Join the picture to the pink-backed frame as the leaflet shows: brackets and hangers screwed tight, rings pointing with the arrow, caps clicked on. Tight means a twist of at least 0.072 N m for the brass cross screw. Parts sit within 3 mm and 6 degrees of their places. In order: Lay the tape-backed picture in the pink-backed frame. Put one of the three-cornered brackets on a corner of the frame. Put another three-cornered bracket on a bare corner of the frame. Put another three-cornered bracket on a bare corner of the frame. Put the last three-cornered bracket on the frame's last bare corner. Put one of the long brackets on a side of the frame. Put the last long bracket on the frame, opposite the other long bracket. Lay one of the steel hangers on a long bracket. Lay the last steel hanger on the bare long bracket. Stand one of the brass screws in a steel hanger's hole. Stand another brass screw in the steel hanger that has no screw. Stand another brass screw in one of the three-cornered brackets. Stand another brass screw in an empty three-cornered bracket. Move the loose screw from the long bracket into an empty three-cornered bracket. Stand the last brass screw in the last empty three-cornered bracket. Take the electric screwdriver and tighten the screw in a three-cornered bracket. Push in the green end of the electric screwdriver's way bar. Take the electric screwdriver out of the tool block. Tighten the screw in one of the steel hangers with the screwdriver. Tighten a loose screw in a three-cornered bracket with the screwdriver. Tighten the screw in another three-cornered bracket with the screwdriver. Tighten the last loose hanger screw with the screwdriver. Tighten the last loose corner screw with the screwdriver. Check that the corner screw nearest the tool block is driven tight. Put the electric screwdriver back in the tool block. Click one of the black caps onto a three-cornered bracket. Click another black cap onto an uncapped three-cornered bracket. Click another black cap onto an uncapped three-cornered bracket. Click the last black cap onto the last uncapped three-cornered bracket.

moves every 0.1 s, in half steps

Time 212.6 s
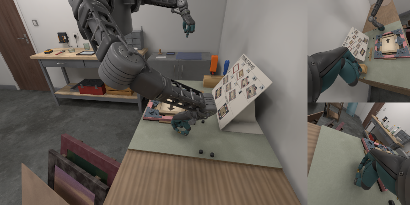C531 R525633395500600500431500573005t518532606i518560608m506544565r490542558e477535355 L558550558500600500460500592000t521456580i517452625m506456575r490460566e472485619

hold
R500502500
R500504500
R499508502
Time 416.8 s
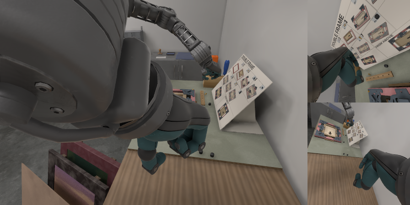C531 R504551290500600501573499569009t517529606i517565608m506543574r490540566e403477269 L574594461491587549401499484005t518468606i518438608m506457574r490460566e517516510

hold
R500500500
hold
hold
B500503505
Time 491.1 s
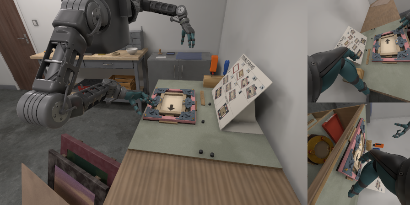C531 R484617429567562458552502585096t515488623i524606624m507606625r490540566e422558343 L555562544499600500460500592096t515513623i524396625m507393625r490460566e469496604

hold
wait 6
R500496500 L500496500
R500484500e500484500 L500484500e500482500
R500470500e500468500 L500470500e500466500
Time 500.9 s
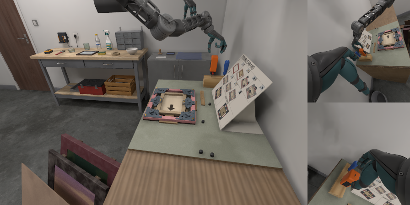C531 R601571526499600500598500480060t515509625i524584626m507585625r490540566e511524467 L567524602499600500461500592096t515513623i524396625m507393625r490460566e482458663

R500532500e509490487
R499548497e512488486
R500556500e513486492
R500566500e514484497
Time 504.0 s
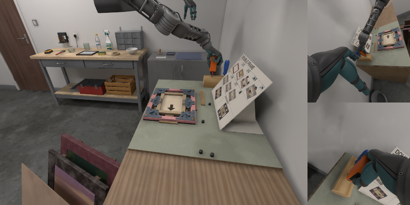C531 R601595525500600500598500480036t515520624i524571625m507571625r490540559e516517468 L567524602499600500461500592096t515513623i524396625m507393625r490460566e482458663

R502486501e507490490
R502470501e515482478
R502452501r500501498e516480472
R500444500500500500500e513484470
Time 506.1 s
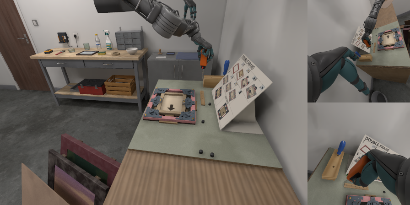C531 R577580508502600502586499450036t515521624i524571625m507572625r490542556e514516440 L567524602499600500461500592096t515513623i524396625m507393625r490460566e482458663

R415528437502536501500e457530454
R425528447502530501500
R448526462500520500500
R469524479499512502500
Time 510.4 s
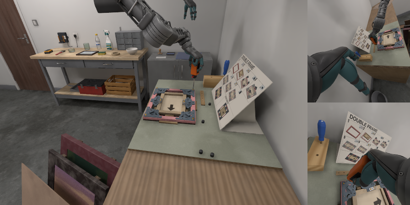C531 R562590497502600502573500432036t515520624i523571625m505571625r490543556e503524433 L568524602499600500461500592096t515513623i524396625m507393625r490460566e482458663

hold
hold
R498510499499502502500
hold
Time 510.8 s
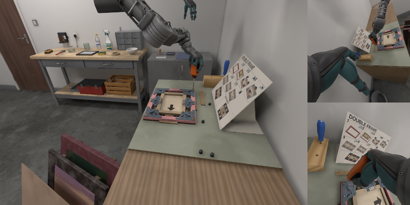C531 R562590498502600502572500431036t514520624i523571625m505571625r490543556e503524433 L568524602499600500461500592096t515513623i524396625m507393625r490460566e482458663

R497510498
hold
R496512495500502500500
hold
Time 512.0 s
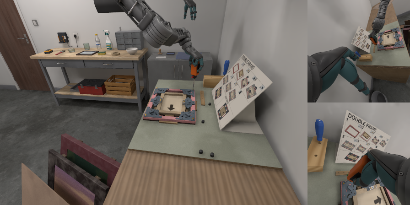C531 R563590497502600502571500430036t514520624i523571625m505571625r490543556e503525434 L568524602499600500461500592096t515513623i524396625m507393625r490460566e482458663

hold
R494512498
R497510498499502502500
R497510498
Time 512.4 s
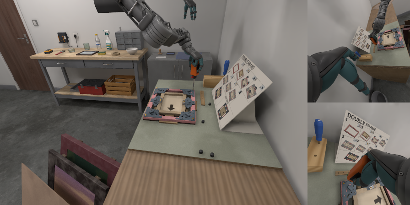C531 R562590497502600502570500429036t514520624i523571625m505571625r490543556e503525434 L568524602499600500461500592096t515513623i524396625m507393625r490460566e482458663

hold
hold
R498510499499502502500
hold
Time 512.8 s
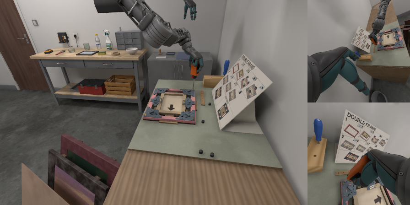C531 R563590497502600502570500428036t514520624i523571625m505571625r490543556e503525434 L568524602499600500461500592096t515513623i524396625m507393625r490460566e482458663

hold
hold
R495510497500502500500
hold
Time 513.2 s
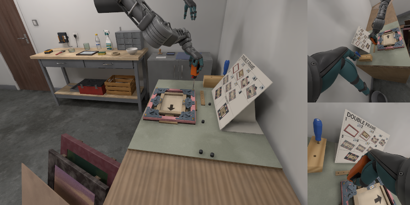C531 R563590497502600502569500428036t514520624i523571625m505571625r490543556e503525434 L568524602499600500461500592096t515513623i524396625m507393625r490460566e482458663

R495512497
R496510499497502501500
hold
R496512499
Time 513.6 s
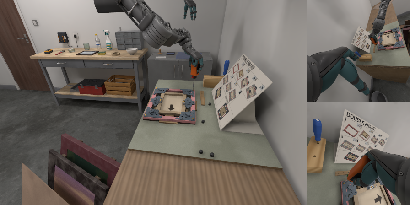C531 R563590497502600502569500427035t513520624i523571625m506571625r490543556e503525435 L568524602499600500461500592096t515513623i524396625m507393625r490460566e482458663

R497512498499502502500
Rt505533490m500482493
hold
R497498501500500500500t507533490
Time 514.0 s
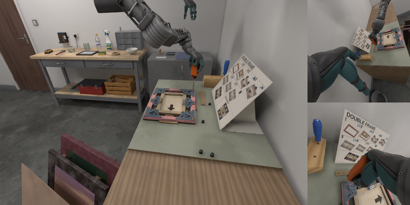C531 R563590497502600502569500428035t511521624i524570625m507572625r490544556e503525435 L568524602499600500461500592096t515513623i524396625m507393625r490460566e482458663

hold
Rt510532490
hold
R500500500
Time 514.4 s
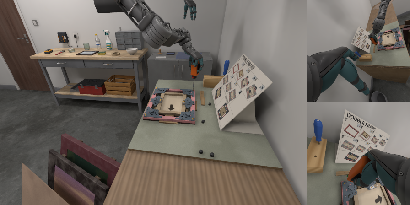C531 R563590497502600503569500428036t512520624i524570625m507572625r490543556e503525434 L567524602499600500461500592096t515513623i524396625m507393625r490460566e482458663

hold
hold
Rt510533490
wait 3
R500500500500500500500
R500500500500492500500t511533490
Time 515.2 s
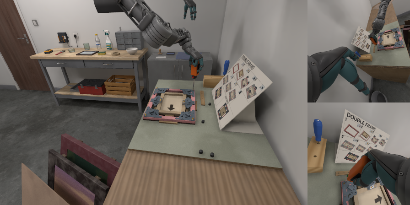C531 R563590497502600502570500428036t512520624i524570625m507572625r490543556e503525434 L567524602499600500461500592096t515513623i524396625m507393625r490460566e482458663

R500498500500484500500
R500500500500480500500
R503500499500482500500
R502500501500488500500
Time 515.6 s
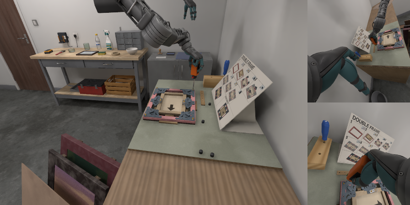C531 R563590497502600502578500438036t517520624i524571625m507570625r490543556e503524431 L567524602499600500461500592096t515513623i524396625m507393625r490460566e482458663

R502500501
Rt504534489i498482494
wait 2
R500496500
R500490500
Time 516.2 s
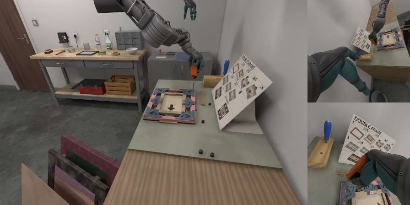C531 R563590497501600502580500439036t518520624i523571625m507570625r490543556e503524431 L567524602499600500461500592096t515513623i524396625m507393625r490460566e482458663

R500486500t503534489
R501480498
R497476493
R492476483500504500500
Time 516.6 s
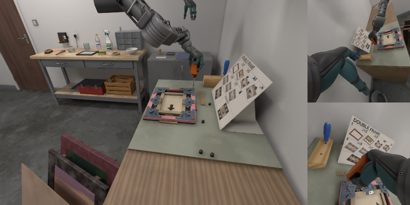C531 R562587497502600502580500439036t518520624i523571625m507570625r490543556e503523429 L567524602499600500461500592096t515513623i524396625m507393625r490460566e482458663

R478480461500510500500t502534490
R463482436500516500500e472492449
R451488416497522501500e462490438
R442494400496526502500t499534489i498483495e455490435
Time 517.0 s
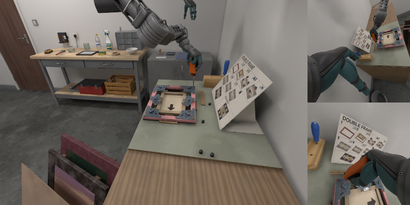C531 R556584487503600504574500433036t522519625i524569625m507570625r490544557e497522420 L568524602499600500461500592096t515513623i524396625m507393625r490460566e482458663

R441500395494530505500e448490438
R441498395492530504500t491534489m500494498r500499498e449486444
R444504404492526504500t497529490i497482495m500498501e450484449
R448512409495524504500t503513497i497488498m500498501e452484453
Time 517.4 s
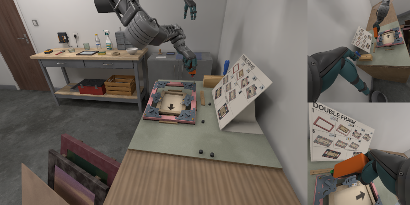C531 R546582470503600503563500422001t514542618i525561622m506555620r490543556e487519408 L568524603499600500460500592096t515513623i524396625m507393625r490460566e482458663

R457524425496522502500t504513496i497489498
R473528462500514500500t503512496i498491498m500493498
R493516493t503513495i499490498m499492498
Rt500490506i501504503m500503504r500497511
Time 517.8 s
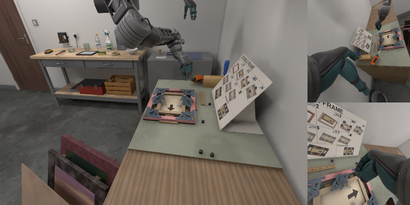C531 R540586460502600501555500416000t515548618i523554623m506553621r490543555e481518403 L568524602499600500461500592096t515513623i524396625m507393625r490460566e482458663

Rt500491506i501502502m500502504
R500500500t500494505i501500502m501501503
Rt500500502i500497501m501497501
Rt500504500i500495500m500495500
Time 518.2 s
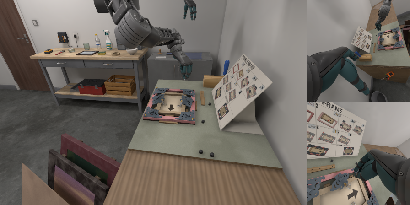C531 R540586459502600501554500416000t515540624i524555626m506555625r490540566e481518403 L567524602499600500461500592096t515513623i524396625m507393625r490460566e482458663

Rt501508497i499495498m500496498r500500499
Rt502520492i498490496m499491495r500500497
Rt503527487i497487494m499488493
Rt502517493i498491496m499492496r500500497
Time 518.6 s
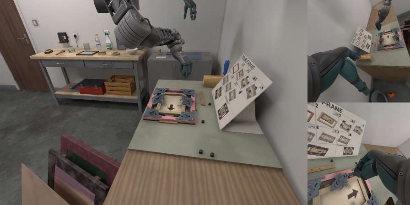C531 R540586459501600501554500416000t516546623i524551625m507551624r490540564e481518403 L567524602499600500461500592096t515513623i524396625m507393625r490460566e482458663

Rt501507498i498496499m499497499r500500497
Rt499499500i499500500m498501501
Rr500501497
Rm499500500
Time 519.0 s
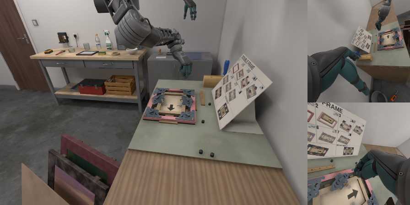C531 R540586459501600501554500416000t515544624i524552625m506552625r490540561e481518403 L567524602499600500461500592096t515513623i524396625m507393625r490460566e482458663

hold
Rt500502499
Rr500500501
hold
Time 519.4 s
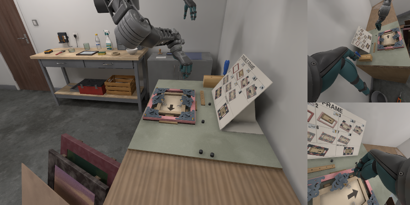C531 R540586459501600501554500416000t515544623i524552625m505552625r490541559e481518403 L567524602499600500461500592096t515513623i524396625m507393625r490460566e482458663

Rm501499500
Rm500499500
Rt500499501i500503501m500498499
Rt500487504i501516504m499491489r500500501
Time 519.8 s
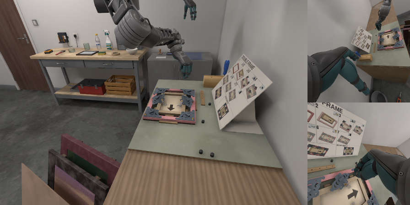C531 R540586459501600501554500416000t515542624i524554626m506551624r490541560e481518403 L567524602499600500461500592096t515513623i524396625m507393625r490460566e482458663

Rt499471504i498534503m499486471r500500502
Rt498457500i493544498m500492458r500499504
Rt501465498m501500466r500499505
Rt501473496i495521495
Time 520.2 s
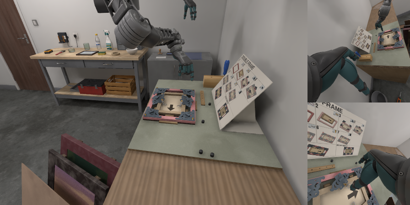C531 R540586459501600501554500416055t515500626i518600626m506541580r490540565e481518403 L567524602499600500461500592096t515513623i524396625m507393625r490460566e482458663

Ri496509497m501502495
Rt500491498m500502497
Rm500502497
B500497493
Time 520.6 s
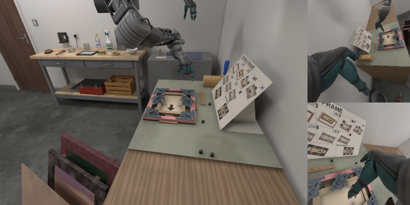C531 R540586459502600501554500416071t515488623i515606624m506543575r490540566e481518403 L567524602499600500461500592096t515513623i524396625m507393625r490460566e482458663

B500492478
B500485460
B501479445
B502476437
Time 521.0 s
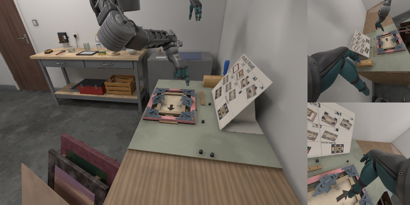C531 R530586443502600501544500410072t515488623i515606624m506543575r490540566e468518396 L575524581499600500472500596096t515513623i524396625m507393625r490460566e495458654

B502476437
B502479445
B503485460
B502493479
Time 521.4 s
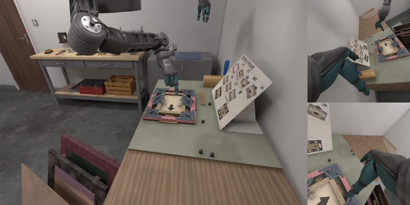C531 R517586424502600500530500405072t515488623i515606624m506543575r490540566e446518386 L581524555499600500486500599096t515513623i524396625m507393625r490460566e514458637

hold
hold
hold
hold
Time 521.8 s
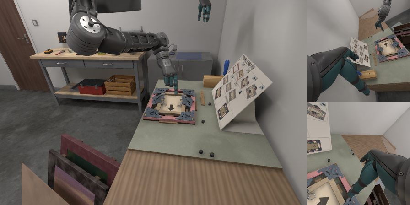C531 R517586425502600500530500405072t515488623i515606624m506543575r490540566e445518386 L581524555499600500486500599096t515513623i524396625m507393625r490460566e515458636

hold
hold
R500502500 L500502500
R500510500e500510500 L500510500e500510500
R500526500e500526500 L500526500e500526500
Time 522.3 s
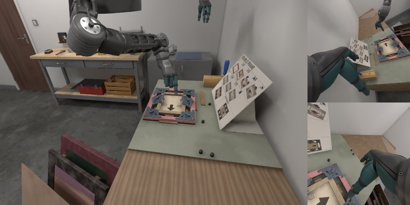C531 R517588425502600500530500405072t515488623i515606624m506543575r490540566e445518386 L581526555499600500486500599096t515513623i524396625m507393625r490460566e515459636

R500542500e500540500 L500542500e500540500
R500552500e499548502 L500554500e503544499
R500554500e499548502 L500554500e503546499
R499548502e499546502 L500546500e500546500
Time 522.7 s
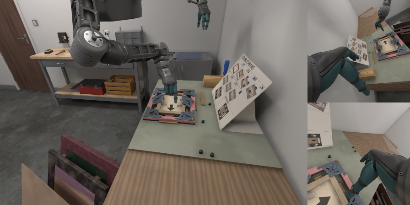C531 R517599425502600500530500405072t515488623i515606624m506543575r490540566e445527387 L581537555499600500486500599096t515513623i524396625m507393625r490460566e516468636

R500544500e500542500 L500542500e500544500
R500540500e500542500 L500540500e500542500
R500540500e500542500 L500542500e500542500
R500540500e500542500 L500540500e500542500
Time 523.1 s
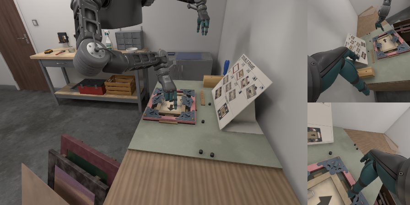C531 R517607425502600500530500405072t515488623i515606624m506543575r490540566e445536387 L581545555499600500486500599096t515513623i524396625m507393625r490460566e515477636

R500536500e501540498 L500536500e500542500
R500524500e501532496 L500524500e497536501
hold
hold
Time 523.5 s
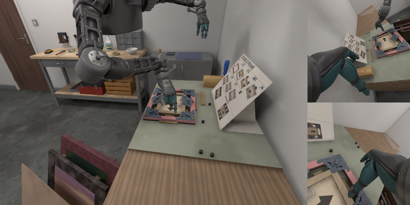C531 R517611425502600500530500405072t515488623i515606624m506543575r490540566e445543386 L581549555499600500486500599096t515513623i524396625m507393625r490460566e515484636

hold
hold
hold
R500494507500492500500t500509502i500491502
R497488515500482500500t500512502i500488502
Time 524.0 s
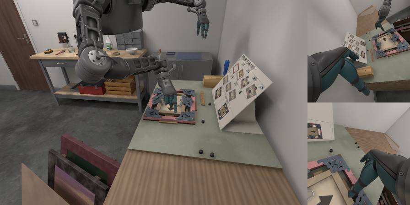C531 R517611426502600500532500405069t515490624i515603624m506543575r490540566e445542386 L581549555499600500486500599096t515513623i524396625m507393625r490460566e515483636

R497488519502472501500t500514500i500487500
R495492521502466501500t500510497i500489494
R497496522502462501500t500509491i500488487
R497498522502462501500t500512484i501488484
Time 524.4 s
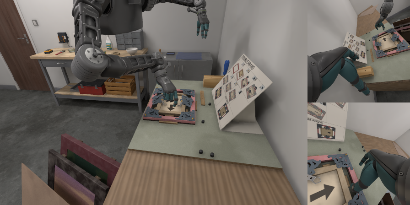C531 R516609430501600502553501415042t516506621i515584619m506543575r490540566e443540384 L581549555499600500486500599096t515513623i524396625m507393625r490460566e515483636

R495500521502462501500t500510485i501490488
R495502521503462499500t501511491i501490495e491478484
R495504521503460499500t500505498i500501500
R497502522502460501500t500509498i501493498m500500498r500500498
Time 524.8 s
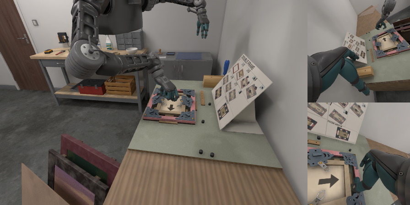C531 R515609434500600503574502433024t516519607i516573608m506543575r490540566e441536381 L581549555499600500486500599096t515513623i524396625m507393625r490460566e515483636

R497504522502462501500t500503499i500496499m500500499r501500500
R497504522502462501500t501502499m500500501
R497506519502462501500t501500500m500500501r500500501
R497506519502462501500i500499500
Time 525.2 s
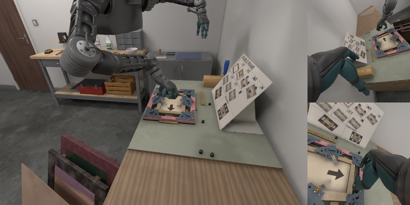C531 R514610439498600503590503456018t517523606i517569607m506543574r490540566e439533379 L581549555499600500486500599096t515513623i524396625m507393625r490460566e515483636

R497506522502462501500t500506498i501493498m500500498r500500498
R497506522502460501500t500501500i500500501m500501500r500500501e504482491
R498506521502460501500i500502501m500500501r500500501
R497508519499462502500m500500501r500500501
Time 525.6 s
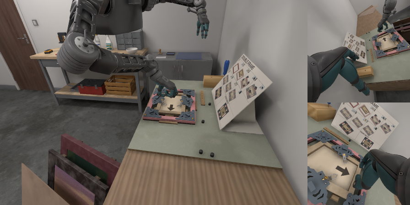C531 R514611443496600503598504483015t517525606i517568608m506544574r490540566e439530377 L581549555499600500486500599096t515513623i524396625m507393625r490460566e515483636

R495510521501462503500
R497510522502462501500 L500500500
R497510519502462501500
R497510519500462500500
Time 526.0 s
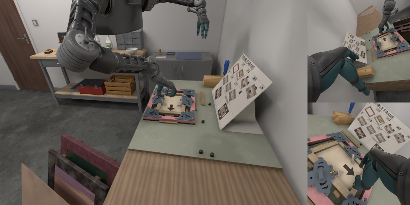C531 R513613447494600502599506510016t517525606i517569608m506544574r490540566e441528376 L581549555499600500486500599096t515513623i524396625m507393625r490460566e515483636

R498510521501460503500e524484497
R498510521501460503500e529482496
R498512518499462502500e531482497
R495514518499462502500
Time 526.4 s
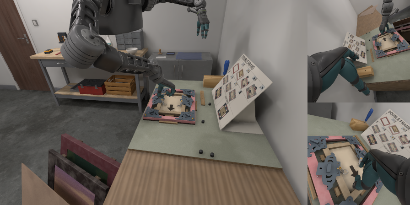C531 R512616451493600500592507538016t517525606i517569608m506544574r490540566e446525376 L581549555499600500486500599096t515513623i524396625m507393625r490460566e515483636

R498514518501462503500
R499516516501462503500
R499516516500462500500
R497516515500462500500
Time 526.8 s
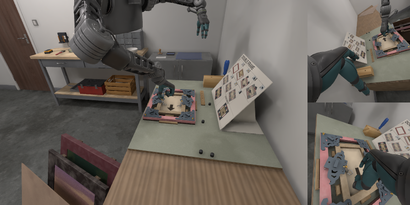C531 R512619455492600498578508562016t517525606i517569608m506544574r490540566e454521376 L581549555499600500486500599096t515513623i524396625m507393625r490460566e515483636

R497518515499460502500
R498520513499460502500e577462518
R498522513499462502500e582460525
R499522509499464502500e576462527
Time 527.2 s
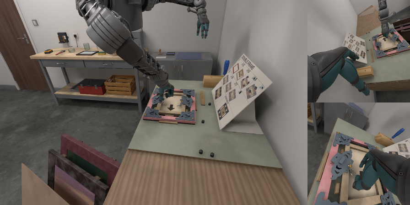C531 R511623458493600495558508581016t517525606i517569608m506544574r490540566e469514379 L581549555499600500486500599096t515513623i524396625m507393625r490460566e515483636

R498524506499468502500e565472529
R499522504499474502500e553480529
R501514503499484502500e533490520
R499504502e515496510
